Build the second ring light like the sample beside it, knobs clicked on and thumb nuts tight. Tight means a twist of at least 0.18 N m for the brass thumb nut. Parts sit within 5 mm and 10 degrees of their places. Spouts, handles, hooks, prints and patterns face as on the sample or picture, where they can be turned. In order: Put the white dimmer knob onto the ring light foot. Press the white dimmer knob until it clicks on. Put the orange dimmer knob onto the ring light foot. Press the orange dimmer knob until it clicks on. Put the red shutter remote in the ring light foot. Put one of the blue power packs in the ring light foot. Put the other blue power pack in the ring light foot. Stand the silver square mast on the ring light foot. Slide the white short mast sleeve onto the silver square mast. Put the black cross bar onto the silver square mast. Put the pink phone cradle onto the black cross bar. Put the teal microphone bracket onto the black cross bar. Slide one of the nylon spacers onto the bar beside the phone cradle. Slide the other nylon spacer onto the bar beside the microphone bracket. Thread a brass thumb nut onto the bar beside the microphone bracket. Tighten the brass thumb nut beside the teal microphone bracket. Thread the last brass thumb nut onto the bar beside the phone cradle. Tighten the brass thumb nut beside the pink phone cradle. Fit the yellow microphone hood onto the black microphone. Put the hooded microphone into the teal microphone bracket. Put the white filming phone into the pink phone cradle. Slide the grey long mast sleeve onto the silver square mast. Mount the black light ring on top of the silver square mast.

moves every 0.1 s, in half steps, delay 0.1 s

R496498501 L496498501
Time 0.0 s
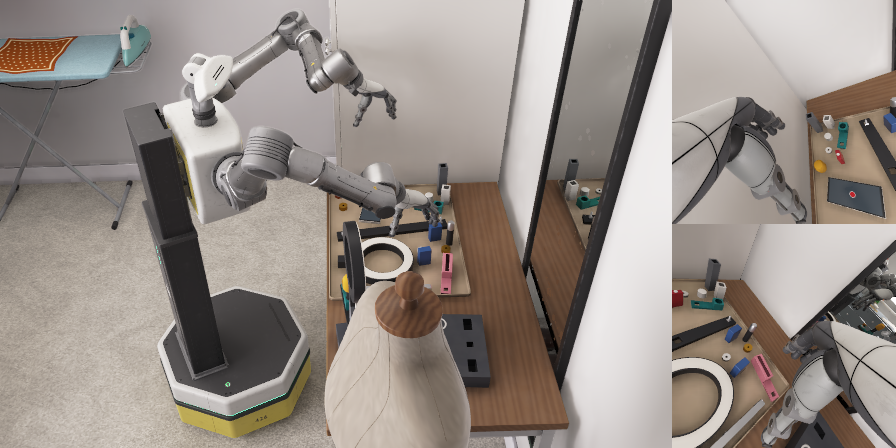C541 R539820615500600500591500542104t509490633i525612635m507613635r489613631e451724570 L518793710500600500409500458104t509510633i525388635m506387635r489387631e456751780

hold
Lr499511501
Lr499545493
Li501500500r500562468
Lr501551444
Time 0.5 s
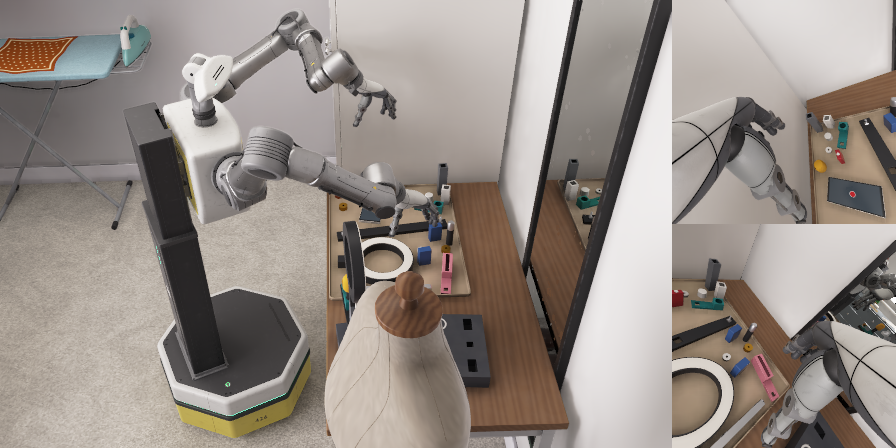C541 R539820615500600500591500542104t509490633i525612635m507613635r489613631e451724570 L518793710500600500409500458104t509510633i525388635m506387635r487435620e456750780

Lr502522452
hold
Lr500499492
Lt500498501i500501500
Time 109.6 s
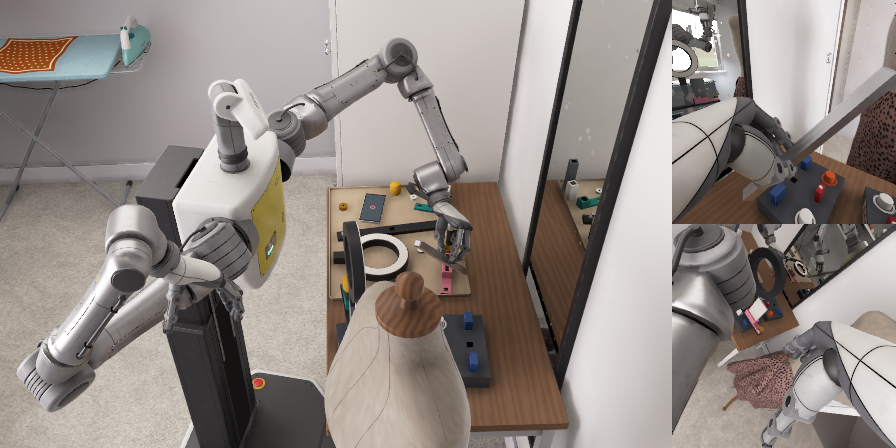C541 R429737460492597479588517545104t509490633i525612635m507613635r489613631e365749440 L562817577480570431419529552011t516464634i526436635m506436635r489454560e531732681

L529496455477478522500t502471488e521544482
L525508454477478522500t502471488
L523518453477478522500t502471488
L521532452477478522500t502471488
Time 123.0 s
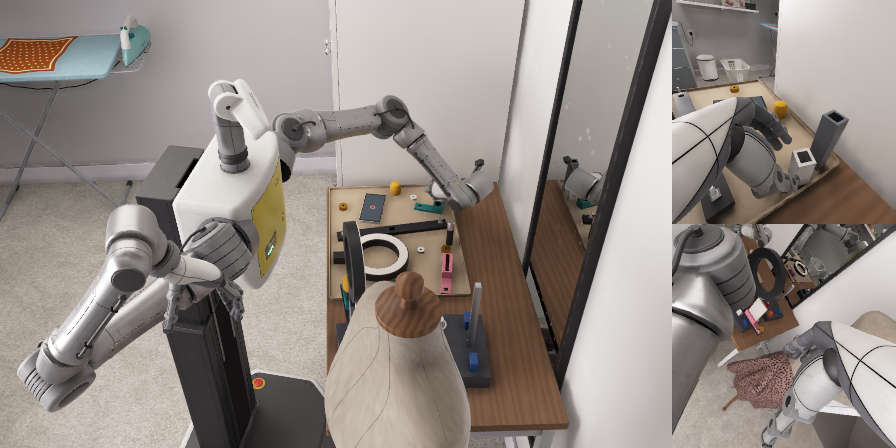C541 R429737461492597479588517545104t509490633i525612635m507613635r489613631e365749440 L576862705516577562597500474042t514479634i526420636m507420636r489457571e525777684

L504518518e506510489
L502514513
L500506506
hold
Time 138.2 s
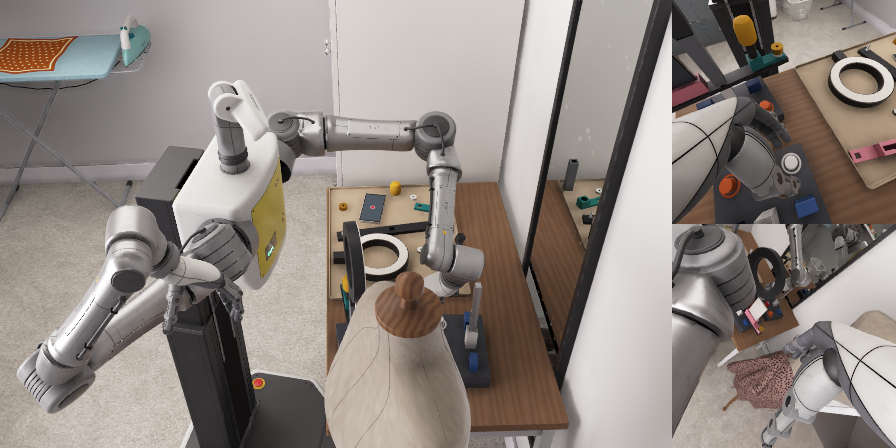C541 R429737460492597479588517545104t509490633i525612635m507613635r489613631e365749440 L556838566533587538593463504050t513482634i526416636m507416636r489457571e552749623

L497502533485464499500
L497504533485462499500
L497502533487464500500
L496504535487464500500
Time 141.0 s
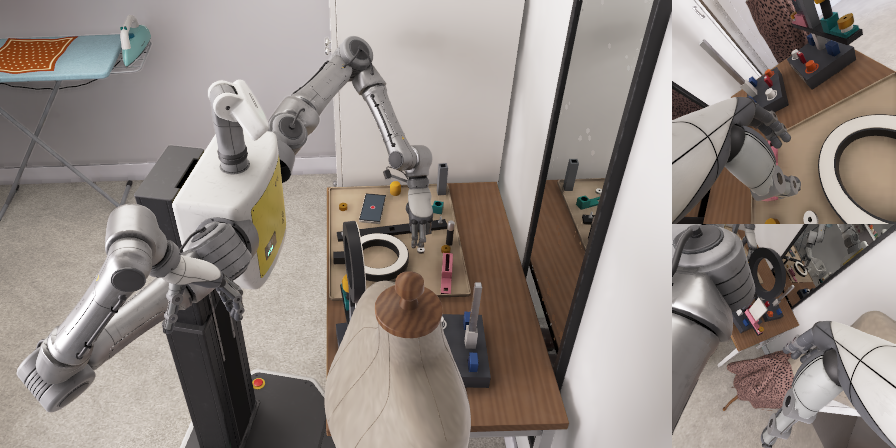C541 R429737461492597479588517545104t509490633i525612635m507613635r489613631e365749440 L543849640498600499486501599050t513482634i526416636m507416636r489457571e496739710

L483516608
L485516609
L486518605
L494528589e497508503
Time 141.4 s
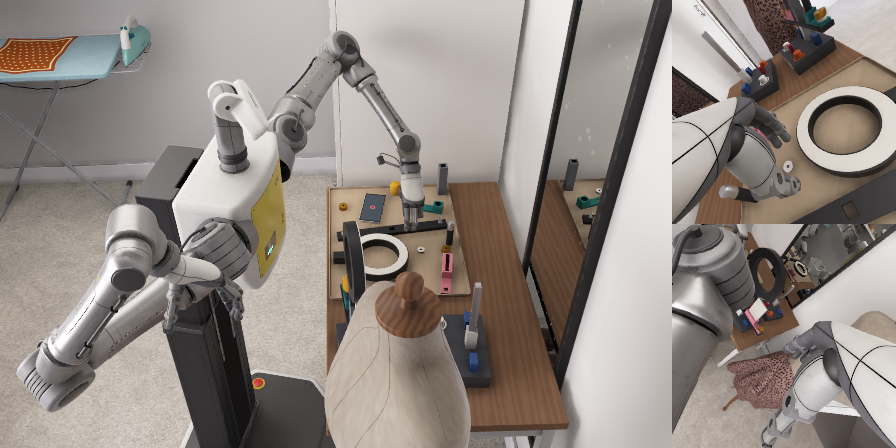C541 R429737461492597479588517545104t509490633i525612635m507613635r489613631e365749440 L540853663497600499486501599050t513482634i526416636m507416636r489457571e489738713

L502540566e513522498
L506540538
L501532515
L499516502
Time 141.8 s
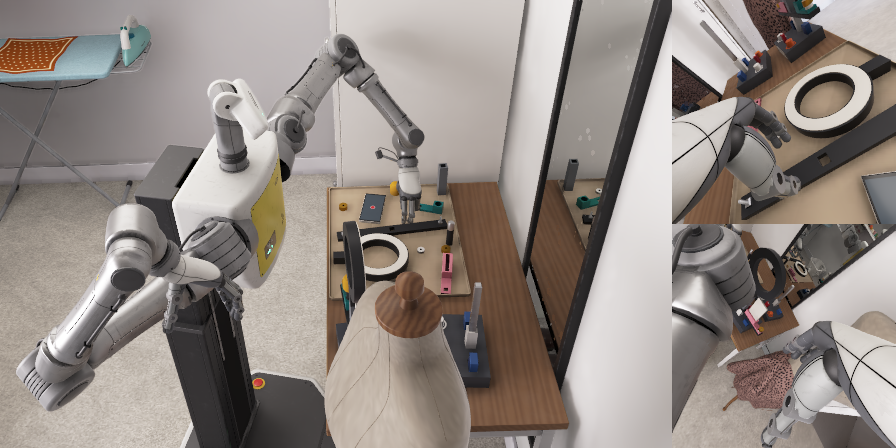C541 R429737461492597479588517545104t509490633i525612635m507613635r489613631e365749440 L540861675497600499486501599050t513482634i526416636m507416636r489457571e492743713

hold
hold
hold
hold
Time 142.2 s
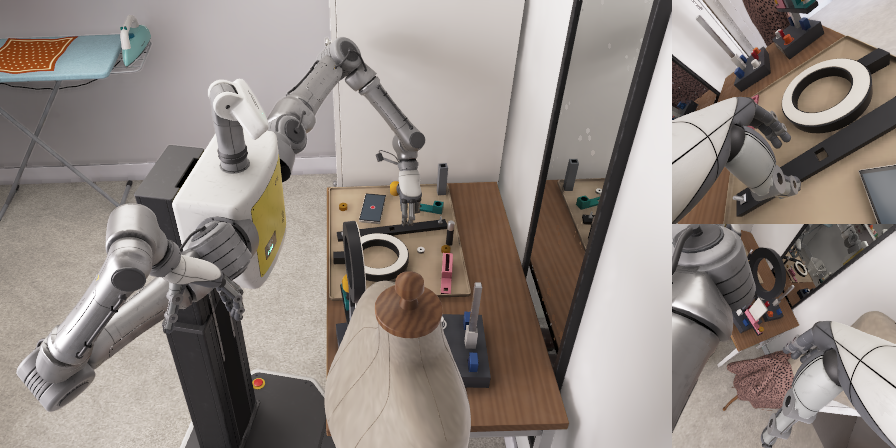C541 R429737461492597479588517545104t509490633i525612635m507613635r489613631e365749440 L540862676497600499486500599050t513482634i526416636m507416636r489457571e492743713

hold
hold
L499498497
hold
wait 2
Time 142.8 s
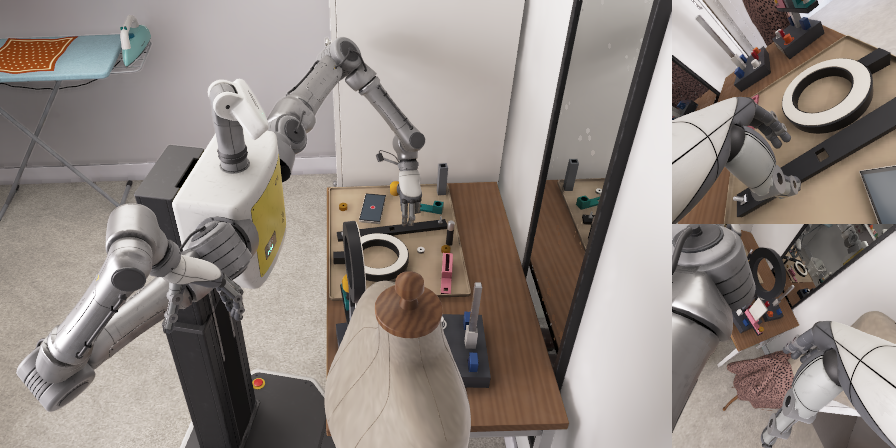C541 R429737461492597479588517545104t509490633i525612635m507613635r489613631e365749440 L541862675497600499486500599050t513482634i526416636m507416636r489457571e492743713

L492506497
L489514496
L482526496
L480536495
L484538497
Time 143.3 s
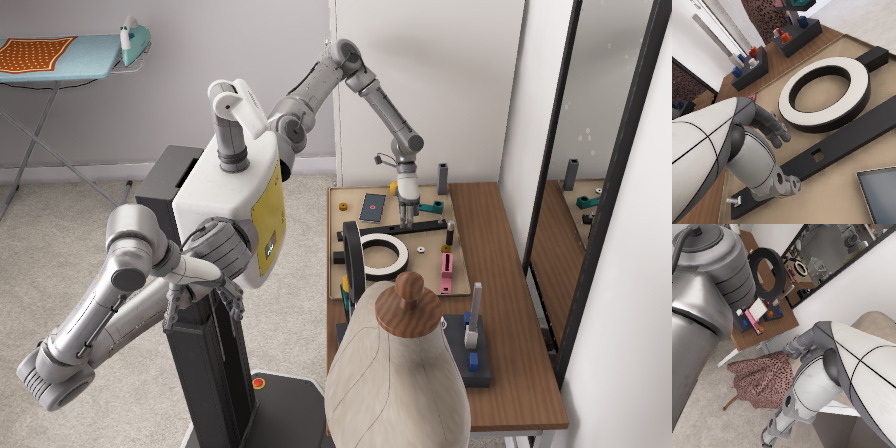C541 R429737461492597479588517545104t509490633i525612635m507613635r489613631e365749440 L538866675497600499486500599050t513482634i526416636m507416636r489457571e493746713

L492534499
L496528501
L496520501
L496510499
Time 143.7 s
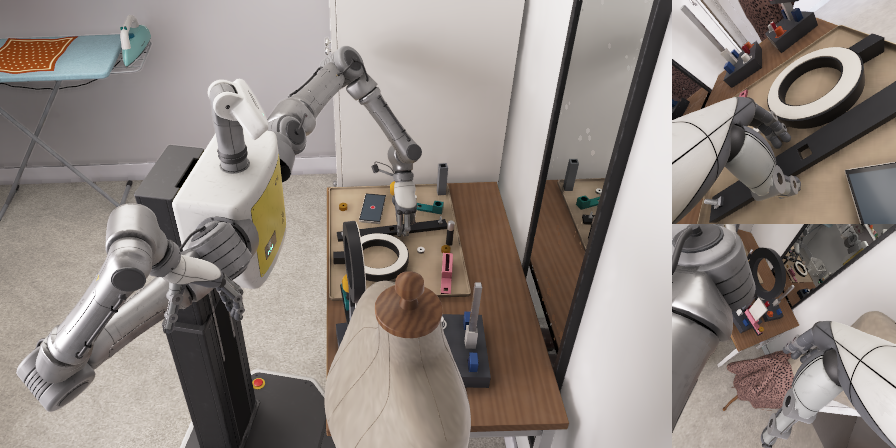C541 R429737461492597479588517545104t509490633i525612635m507613635r489613631e365749440 L537874674497600499486500599050t513482634i526416636m507416636r489457571e494751712

hold
hold
Lm499499500
Lt501496500i500503500m499501500
Lt501493500i500506500m500505500
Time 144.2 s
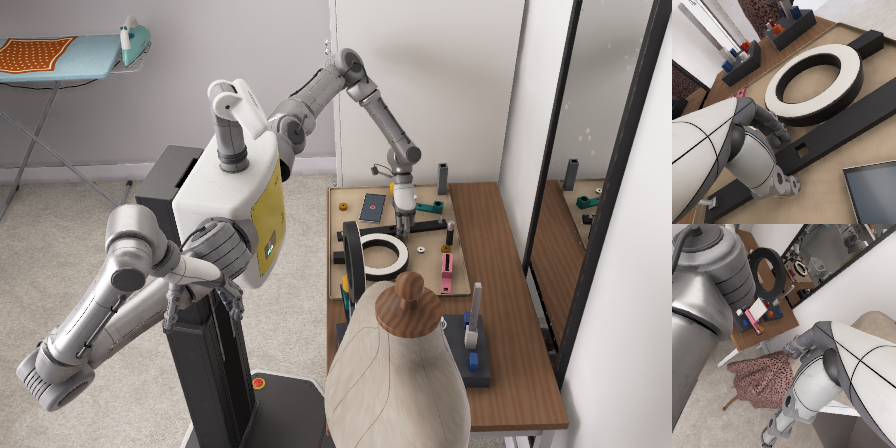C541 R429737461492597479588517545104t509490633i525612635m507613635r489613631e365749440 L537874674497600499486500599050t513483634i526416636m507417635r489457571e494751712

Lt501494500i500506500
Lt501495500i500506500m500505500
Lt501495500i500506500m500505500
Li500506500m500505500
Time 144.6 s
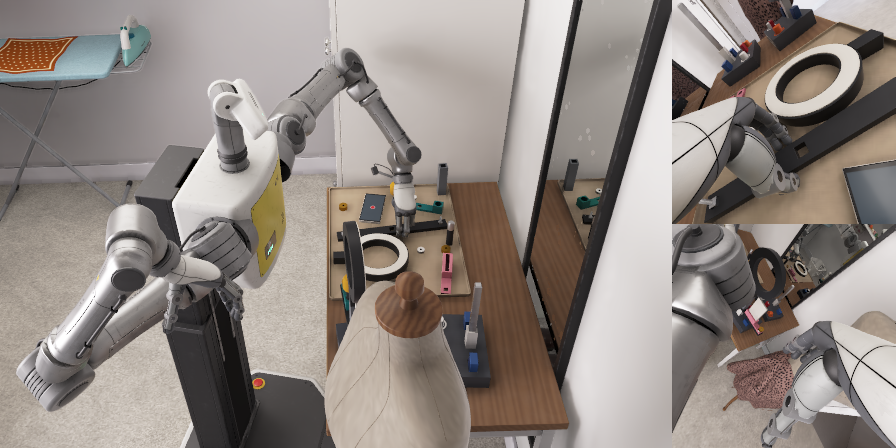C541 R429737461492597479588517545104t509490633i525612635m507613635r489613631e365749440 L537874674497600500486500599038t514478634i526424636m507422635r489457571e494751712

Lt501494499i500507499m500505500
Lt500498499i500501499m500505500
Lm500505500
Lt502482496i499510498m500507498r500500499
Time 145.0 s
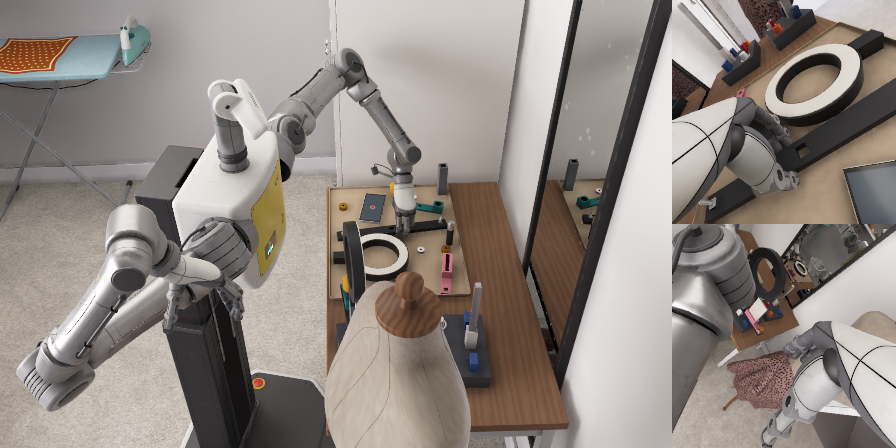C541 R429737461492597479588517545104t509490633i525612635m507613635r489613631e365749440 L537874674497600499486500599034t514477634i526427635m507427635r489457571e494751712

Lt504464489i498518495m499514494r500500497
Lt506453480i497524491m499521490
Lt506454480r500500497
L498490499t506454480i496524491r500500497
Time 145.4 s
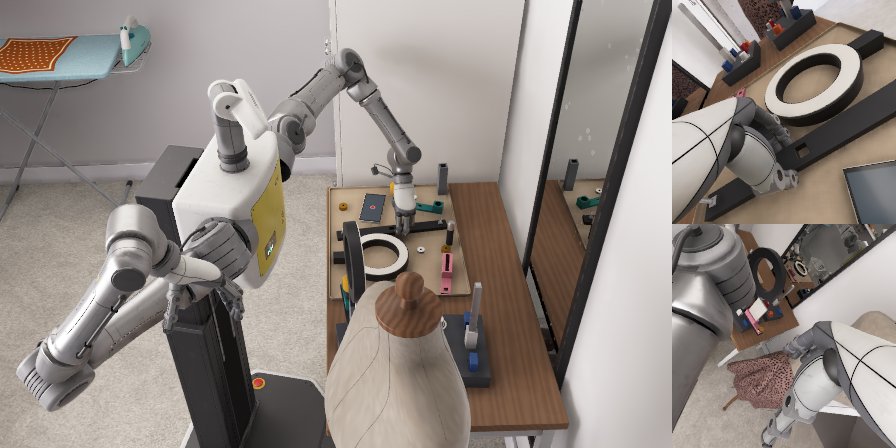C541 R429737461492597479588517545104t509490633i525612635m507613635r489613631e365749440 L537874674497600499486500599029t515474634i527429635m508428635r489457568e494751712

L498478499t506455480r500500497
L500462500t506455480m498521490r500499497
L498454499t506455480r500499497
L498450499t506455480i496525491r500499497e489462502
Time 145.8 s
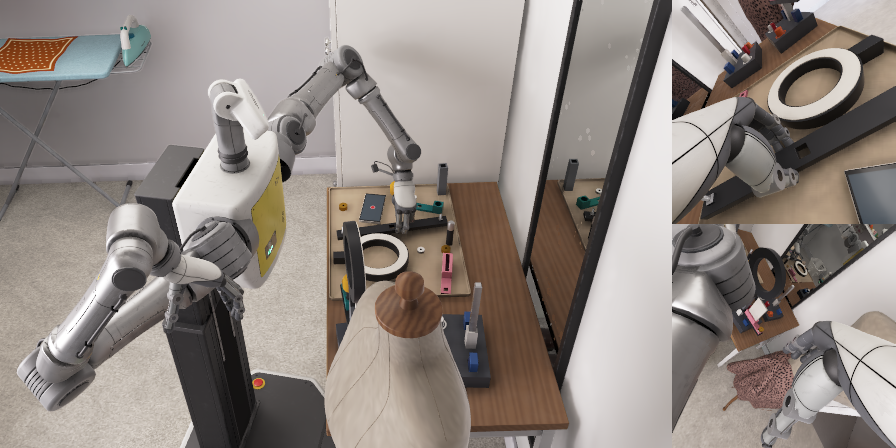C541 R429737461492597479588517545104t509490633i525612635m507613635r489613631e365749440 L537869674497600500486500599029t515474634i527429635m508428635r489456564e492746713

L499448496t506455480r500499497e489460500
L507442486t506455480
L514436473t506455480r500499499
L525428454t506455480r500498499
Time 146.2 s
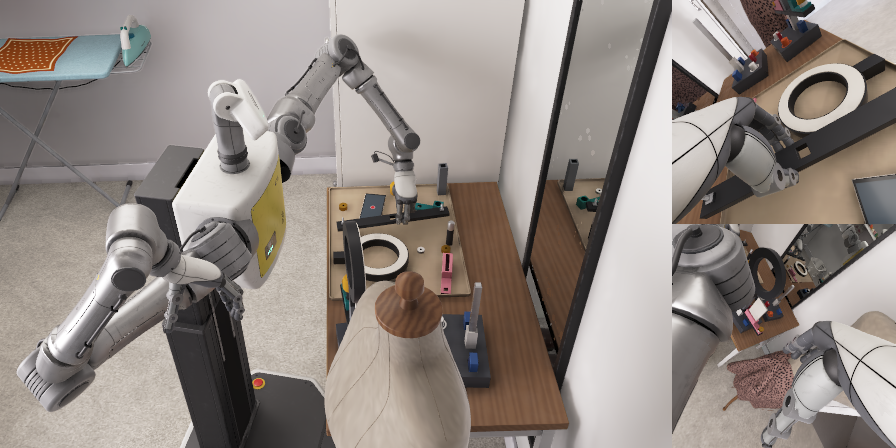C541 R429737461492597479588517545104t509490633i525612635m507613635r489613631e365749440 L538858672497600500486500599029t515474634i527429636m508428635r489455561e489738713

L533424437t506455480
L538424429500498500500t506455480
L541426425499496502500t506455480
L542430424497488501500t506455480
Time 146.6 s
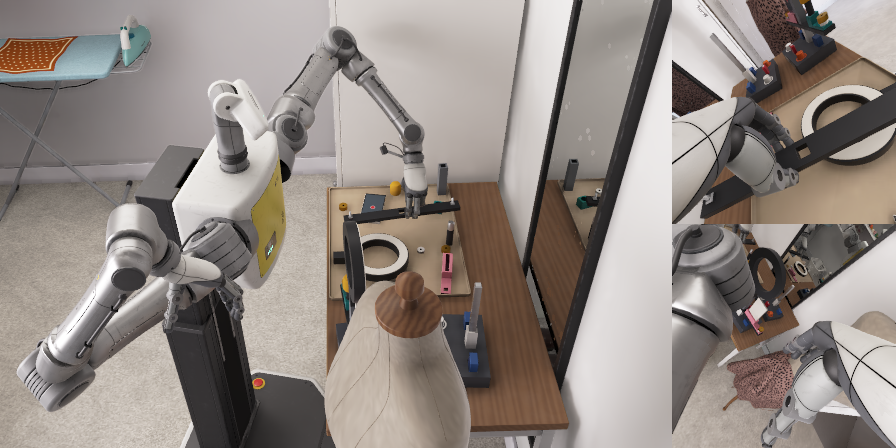C541 R429737461492597479588517545104t509490633i525612635m507613635r489613631e365749440 L545843659497600500485500599029t515474634i527429636m508428635r489453560e490734712

L543430422497480501500t506455480
L542430424497472501500t506455480
L540430423497470501500t506455480
L540430423497466501500t506455480
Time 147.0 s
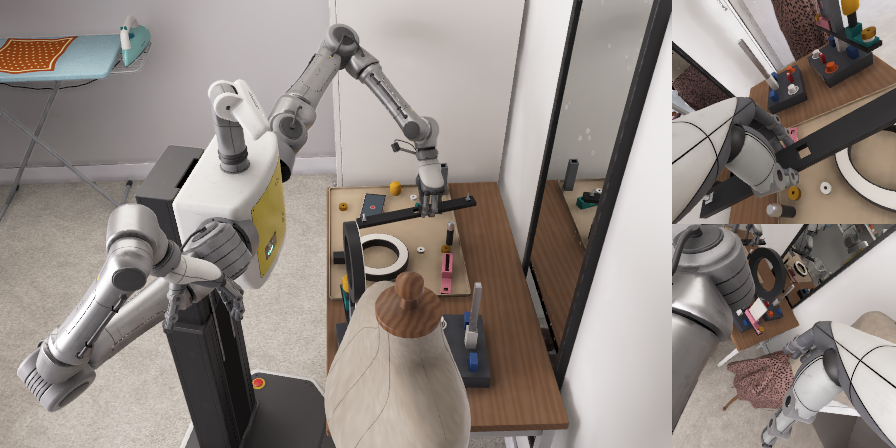C541 R429737461492597479588517545104t509490633i525612635m507613635r489613631e365749440 L555829643496600499470500596029t515474634i527429636m508428635r489453560e492732711

L537428424496464501500t506455480e522488486
L537424426496462501500t507455480
L534422427496462501500t507455480
L528422432497460503500t507455480
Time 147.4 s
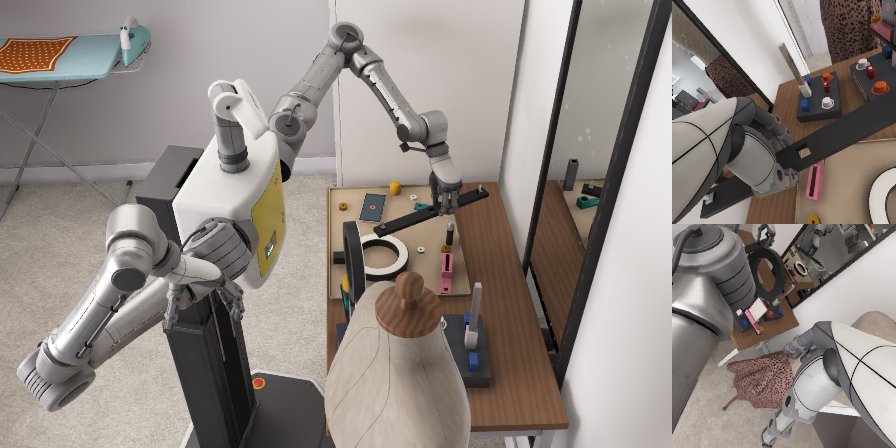C541 R429737461492597479588517545104t509490633i525612635m507613635r489613631e365749440 L563814627495600496447501585029t515474634i527429636m508428635r489453560e497730708

L526420433497460503500t507455480
L521426429496460501500t507455480m498521491
L517436421496460501500t507455480i495525490
L514452412497460503500t507455480
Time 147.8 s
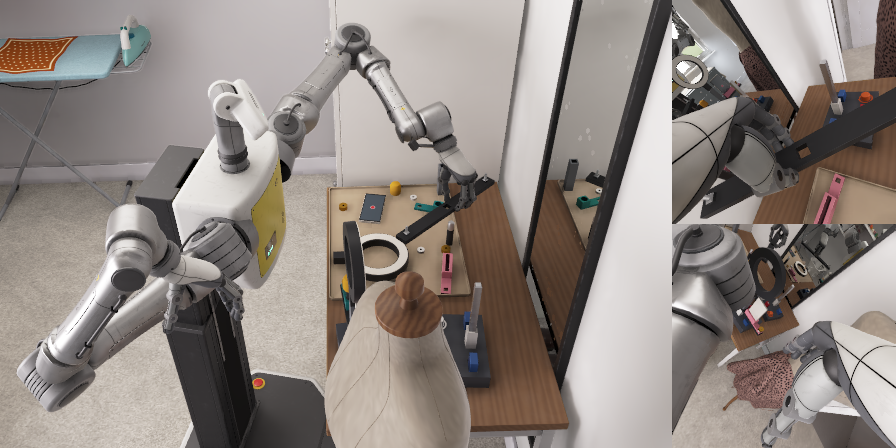C541 R429737461492597479588517545104t509490633i525612635m507613635r489613631e365749440 L569798612496600493425502566029t515474634i527429636m508428635r489453560e505730704

L513466403497460503500t507455480
L511480396496462501500t507455480
L511488391496462501500t507455480e596524415
L510496389497462503500t507455480
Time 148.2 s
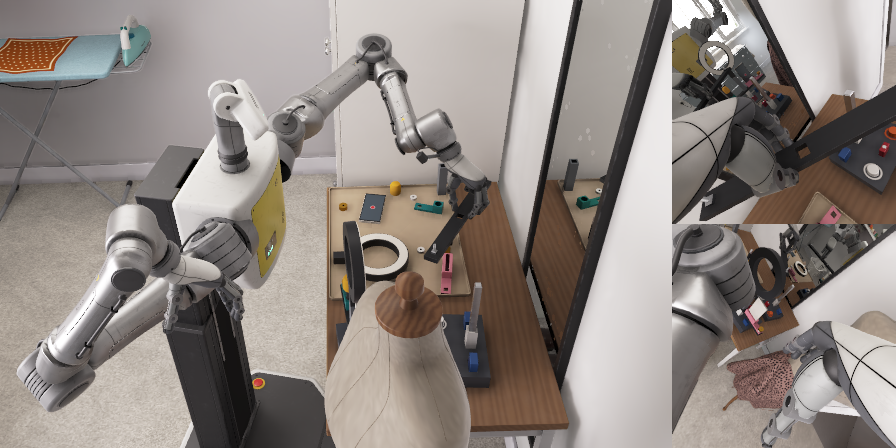C541 R429737461492597479588517545104t509490633i525612635m507613635r489613631e365749440 L572792591496599490410501543029t515474634i526429636m507428635r489453560e524736690

L507502390497464503500t507455480
L508506393497466501500t507455480
L508512395497470501500t507455480
L506518406498474499500t507455480e556522388
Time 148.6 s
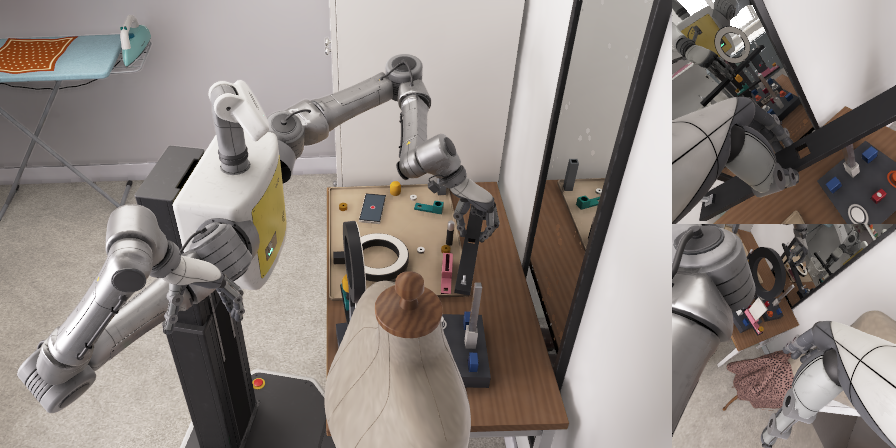C541 R429737460492597479588517545104t509490633i525612635m507613635r489613631e365749440 L575793568498599487402500518029t515474634i526429636m507428635r489453560e541741666

L503524425498480499500t507455480e539518408
L502524452498488499500t507455480e523522440
L499522478497492501500t507455480e511522468
L499512496t507455480e504508489
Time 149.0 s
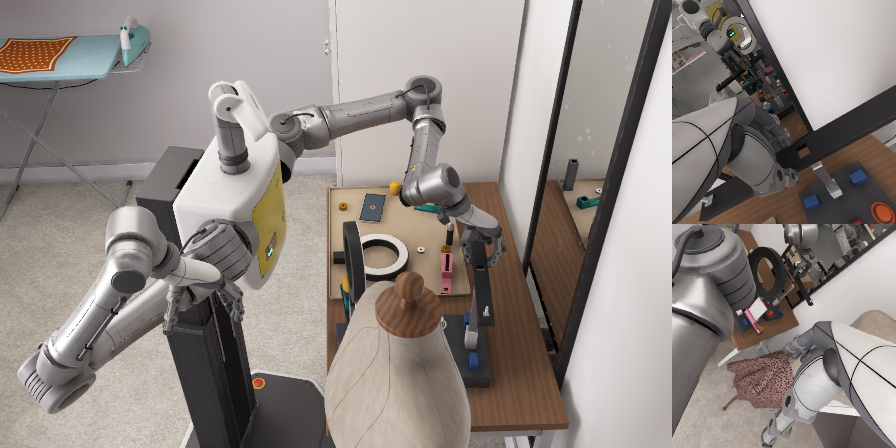C541 R429737460492597479588517545104t509490633i525612635m507613635r489613631e365749440 L576798553499599486400500505029t515474634i526429636m507428635r489453560e547745652

Lt507455480e501502496
Lt507455480
Lt507455480
Lt507455480
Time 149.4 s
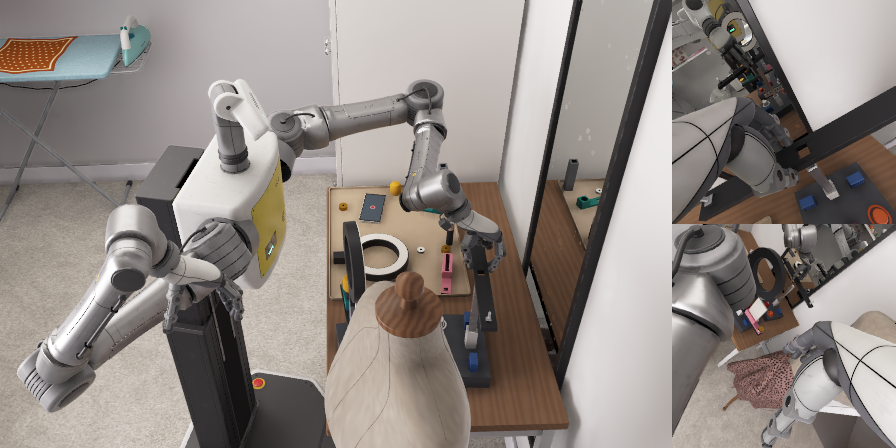C541 R429737460492597479588517545104t509490633i525612635m507613635r489613631e365749440 L576799553499599486400499504029t515474634i526429636m507428635r489453560e547745651

Lt507455480
L498496506t507455480
L497496508t507455480
Lt507455480
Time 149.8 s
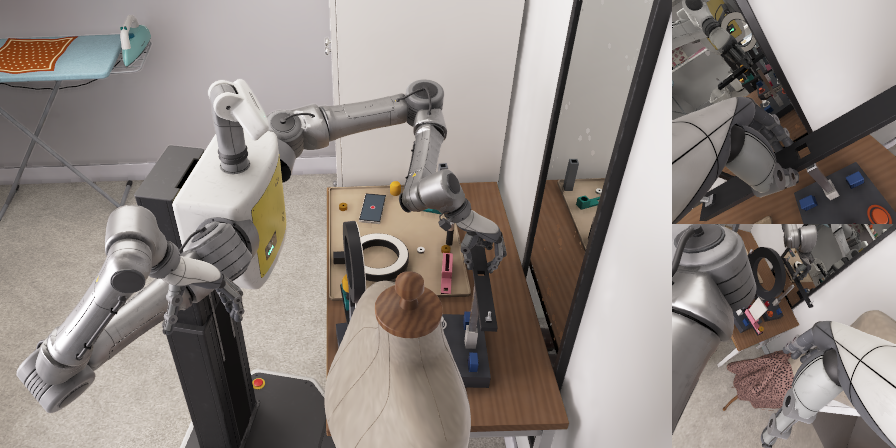C541 R429737460492597479588517545104t509490633i525612635m507613635r489613631e365749440 L576799553499599486400499504029t515474634i526429636m507428635r489453560e547745652

Lt507455480i496526490
Lt507455480
Lt507455480
Lt507455480
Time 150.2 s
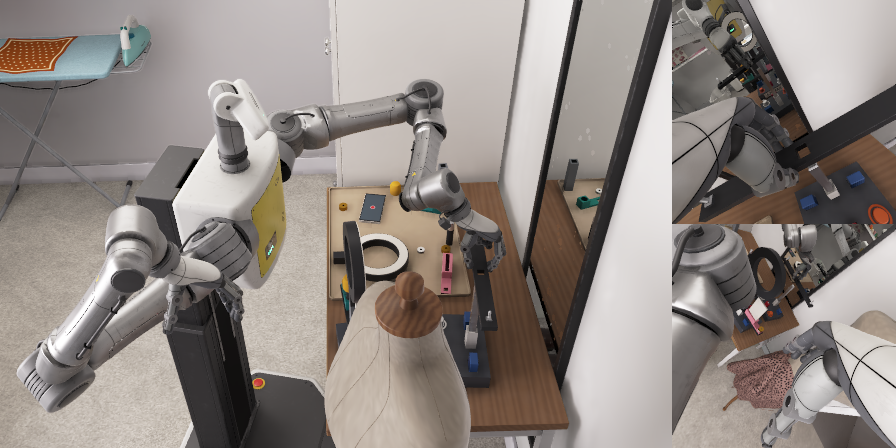C541 R429737460492597479588517545104t509490633i525612635m507613635r489613631e365749440 L576799553499599486400499504029t515474634i525428636m507428635r489453560e547745652

L497500503500500500500t507455480
L497504503502500501500t507455480
Lt507455480
L499504502t506455480
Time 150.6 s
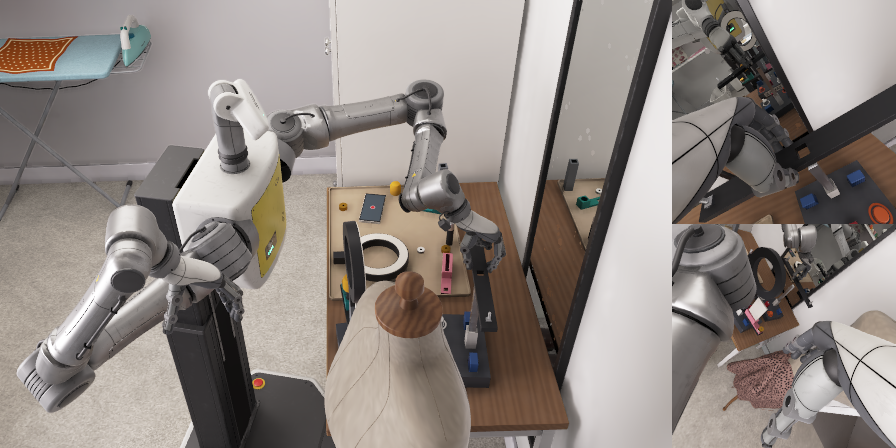C541 R429737460492597479588517545104t509490633i525612635m507613635r489613631e365749440 L576800553498599487400499504029t515474634i525428636m507428635r489453560e547745651

L499506502503500499500t506455480
L497508503t506455480
L497508503502498501500t506455480
L497508503502498501500t506455480
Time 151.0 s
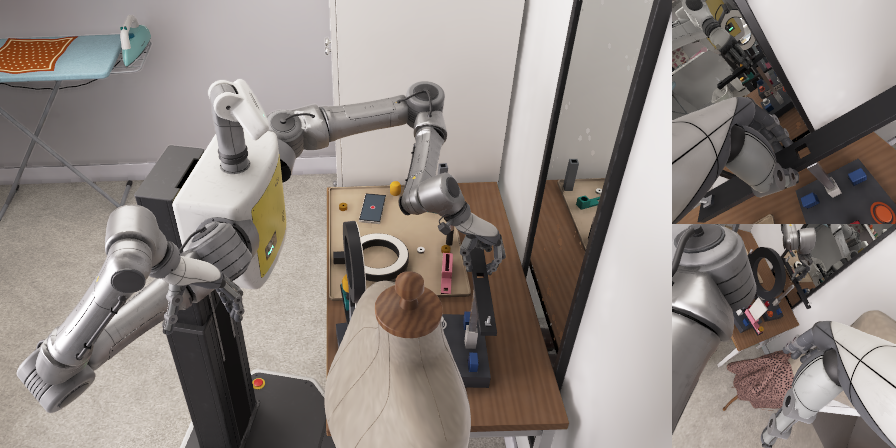C541 R429737460492597479588517545104t509490633i525612635m507613635r489613631e365749440 L576802553499599488400499504029t515474634i525428636m507428635r489453560e548746650

L497508503t506455480
L497508503503500499500t506455480
L497508503t506455480
L497506501502500501500t506455480
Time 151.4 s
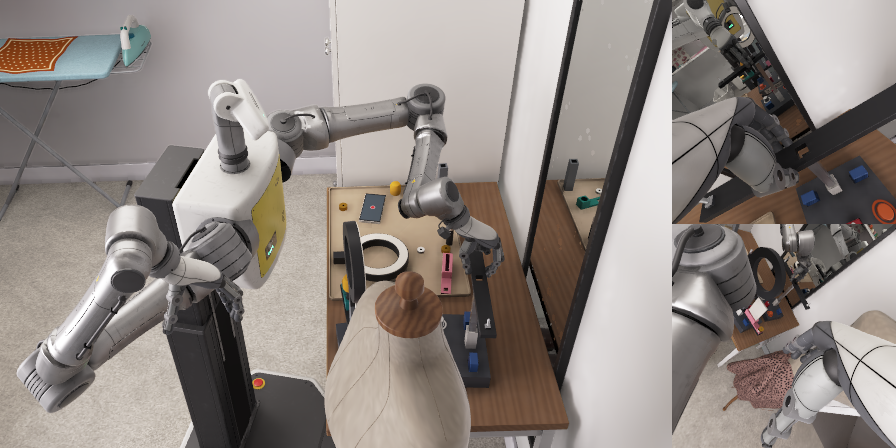C541 R429737460492597479588517545104t509490633i525612635m507613635r489613631e365749440 L576805553499600490400499503029t515474634i525428636m507428635r489453560e548748649

L499508502t506455480
L499508504502500501500t506455480
L497508503t506455480
L497508503t506455481
